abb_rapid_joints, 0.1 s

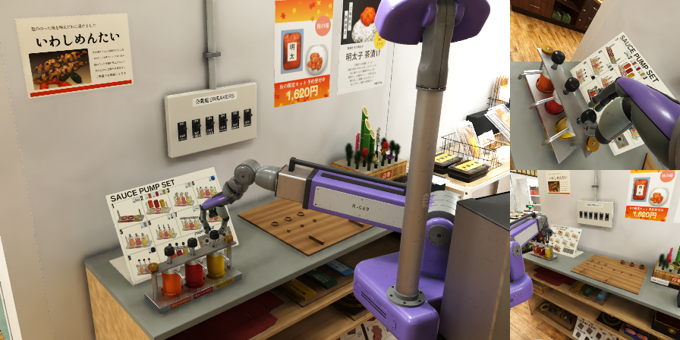R joints -46 96 67 2 -59 -2, 492 485 186, -1 0 -100, 68 74 0, 27, tips 15 25 121, 24 66 123, 5 68 123, -8 29 64, -17 31 56. Torso joints 630. Base. Camera -859 899 925, 86 -35 -36, -38 -92 0
MoveAbsJ [-45.9,96.0,66.6,1.5,-59.0,-1.7], vmax, fine, tool0;
g_MoveTo 27.0;
Set_thumb [14.7,25.2,121.0];
Set_index [24.1,66.3,122.6];
Set_middle [5.3,68.1,122.9];
Set_ring [-7.8,28.8,64.5];
Set_little [-16.7,31.1,56.2];
Set_torso [630.1];
Set_base [0.0,0.0,0.0];

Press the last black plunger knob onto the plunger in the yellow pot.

MoveAbsJ [-45.9,97.6,68.7,1.5,-60.6,-1.7], vmax, fine, tool0;
g_MoveTo 42.9;
Set_thumb [14.7,17.2,122.1];
Set_index [24.1,76.3,123.6];
Set_middle [6.3,77.1,122.9];
Set_ring [-8.1,28.8,67.6];
Set_little [-17.7,31.1,65.2];
Set_base [0.0,-0.1,0.0];
